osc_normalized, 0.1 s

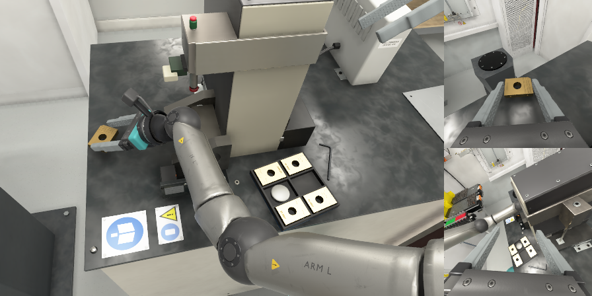R 398 111 370, 3 79 -62, 87 -32 -37, 80. L 518 573 46, 41 75 -52, 87 -48 0, 61. Camera 55 441 623, 54 -18 -82, -22 -97 7

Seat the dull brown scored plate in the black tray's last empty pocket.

[0.000, 0.000, 0.000, 0.000, 0.000, 0.000, -1.00, -0.086, -0.050, 0.079, 0.012, 0.008, -0.041, -0.28]
